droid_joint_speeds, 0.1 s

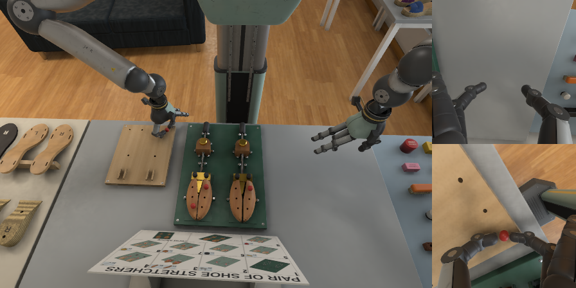R joints 64 65 -123 129 -46 -42 -10, 225 -285 0, 0 0 -100, -87 50 0, 18, tips 0 -19 129, 23 103 129, 0 16 130, -23 103 129. L joints 101 66 -125 126 -67 -11 58, 373 325 137, 0 0 -100, -2 100 0, 62, tips 0 41 145, 23 -102 129, 0 -39 146, -23 -102 129. Torso joints 902. Base. Camera 814 -42 775, -57 -5 -82, -5 100 -2

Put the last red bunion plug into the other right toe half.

[0.00, 0.00, 0.00, 0.00, 0.00, 0.00, 0.00, 0.92, 0.000, 0.016, 0.001, 0.000, 0.000, 0.000, 0.000, -0.013, 0.000, 0.000, 0.000, 0.000, 0.00, 0.00, 0.00, 0.00, 0.00, 0.00, 0.00, 0.50, 0.000, 0.000, 0.000, 0.000, 0.000, 0.000, 0.000, 0.000, 0.000, 0.000, 0.000, 0.000, 0.000, 0.000, 0.000, 0.00]
